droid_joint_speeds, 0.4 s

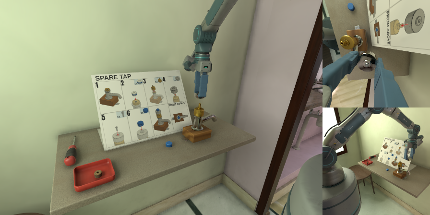R joints 17 50 77 0 53 96, 665 -192 177, 0 0 -100, 92 -40 0, 45. Torso joints 262. Base. Camera 98 324 381, 82 -46 -36, -48 -88 2

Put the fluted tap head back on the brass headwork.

[-0.11, -0.21, 0.29, 0.01, -0.08, -1.71, 0.61, 0.000, 0.000, 0.000, 0.000]
